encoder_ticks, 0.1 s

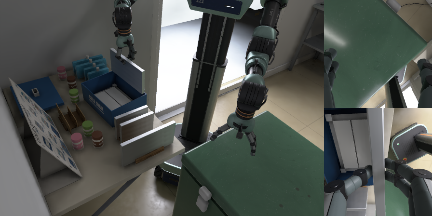R joints -14 53 127 54 -100 -123, 334 -356 1095, -3 2 -100, -89 45 4, 12, tips 0 -14 145, 12 15 146, -12 15 146. L joints 51 0 47 0 -97 90, 657 237 1086, 0 0 -100, 0 -100 0, 126, tips 0 75 145, 12 -74 147, -12 -74 147. Torso joints 942. Base. Camera 1366 175 1806, -72 -22 -66, -35 93 7
1890,2651,3495,2659,907,644,12,0,-14,145,12,15,146,-12,15,146,2625,2048,2577,2047,942,3072,126,0,75,145,12,-74,147,-12,-74,147,942,0,0,2048

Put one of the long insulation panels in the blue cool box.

1881,2615,3479,2620,909,616,0,0,7,134,12,-1,139,-12,-3,138,2625,2048,2578,2047,942,3072,126,0,75,145,12,-74,147,-12,-74,147,942,0,0,2048
